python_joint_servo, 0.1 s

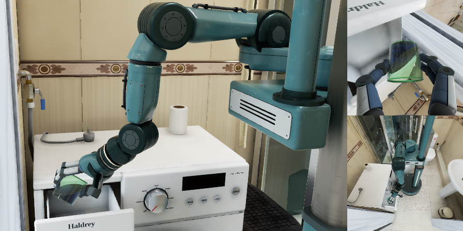R joints -53 -42 79 97 48 -46 -39, 227 532 19, 48 58 -65, -10 78 62, 50, tips 0 -34 122, 10 30 123, -10 30 123. Torso joints 811. Camera -642 590 421, 91 -32 -26, -32 -95 4
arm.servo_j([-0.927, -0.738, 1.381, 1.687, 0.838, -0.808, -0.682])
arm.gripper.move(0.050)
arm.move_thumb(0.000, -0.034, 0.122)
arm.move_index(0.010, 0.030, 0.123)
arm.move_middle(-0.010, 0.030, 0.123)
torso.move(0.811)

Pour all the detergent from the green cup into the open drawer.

arm.servo_j([-0.905, -0.766, 1.406, 1.660, 0.845, -0.831, -0.523])
arm.gripper.move(0.035)
arm.move_thumb(0.000, -0.021, 0.120)
arm.move_index(0.010, 0.020, 0.121)
arm.move_middle(-0.010, 0.020, 0.121)
